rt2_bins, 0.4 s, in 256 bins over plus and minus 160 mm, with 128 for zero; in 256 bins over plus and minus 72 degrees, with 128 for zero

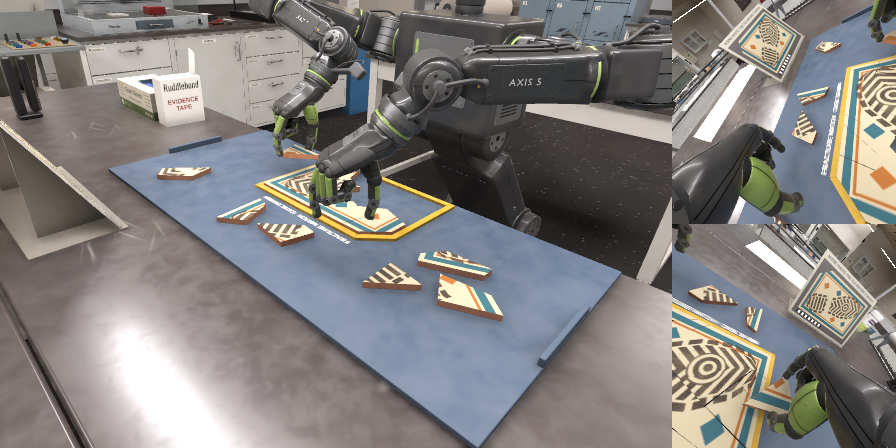R 441 -84 68, 5 -1 -100, 99 -12 5, 34, tips 15 14 124, 14 80 125, 7 45 64, -10 41 57, -22 41 52. L 561 216 86, 1 1 -100, -76 64 0, 42, tips 15 -8 124, 16 -86 126, 6 -43 74, -10 -40 66, -22 -39 60. Base. Camera 951 663 399, -56 -66 -49, -77 63 2

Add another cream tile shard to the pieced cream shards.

0 76 191 126 128 125 128 206 128 128 128 128 128 128 128 128 128 128 128 128 128 128 128 128 129 128 128 128 128 144 128 128 128 128 128 128 128 128 128 128 128 128 128 128 128 128 128 128
